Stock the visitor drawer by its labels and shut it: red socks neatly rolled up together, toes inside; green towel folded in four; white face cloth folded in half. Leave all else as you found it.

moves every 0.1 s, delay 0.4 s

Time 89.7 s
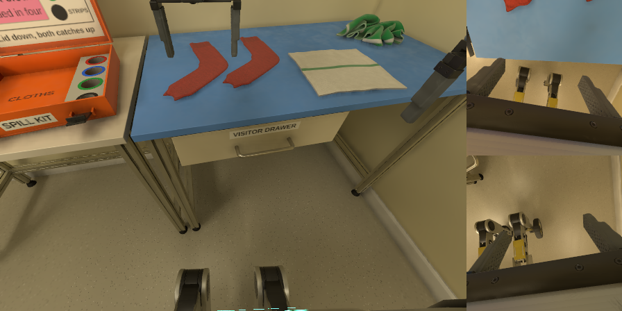C552 R582550305500600500600500503110e619496243 L485542342500600500600500502110e430499296 E498551

hold
R500498500 L500498500
R500494500e500494500 L500494500e500494500
R500489500e500488500 L500488500e500488500
R500483500e500482500 L500483500e500482500
R500478500e500479500 L500479500e500479500
R500473500e499476500 L500474500e501476500
R500473500e499476500 L500473500e501476499
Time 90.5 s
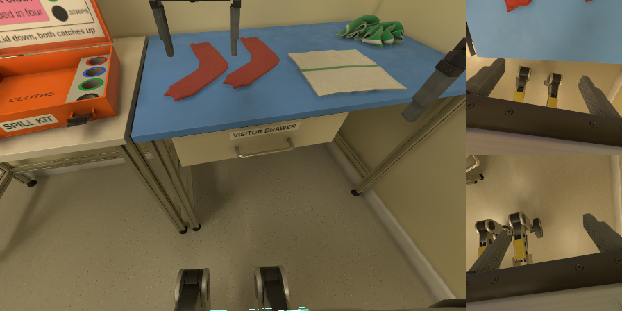C552 R582550305500600500600500503110e619496243 L485542342500600500600500502110e430499296 E498551

R500476500e499478500 L500476500e501478500
R500481500e500480500 L500480500e500480500
R500481500e500480500 L500481500e500480500
R500481500e500480500 L500481500e500480500
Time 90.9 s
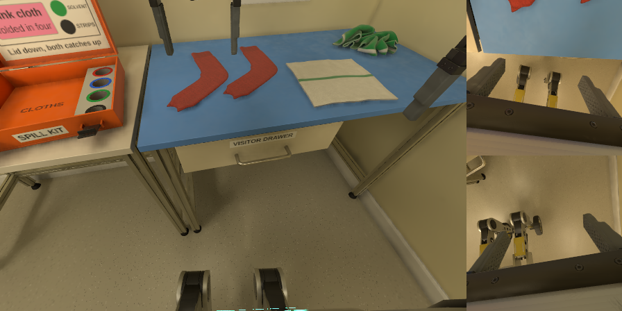C552 R582549305500600500600500503110e619495243 L485540342500600500600500502110e431498296 E498551

R500479500e500480500 L500479500e500480500
R500480500e500480500 L500480500e500480500
R500480500e500480500 L500480500e500480500
R500481500e500480500 L500481500e500481500
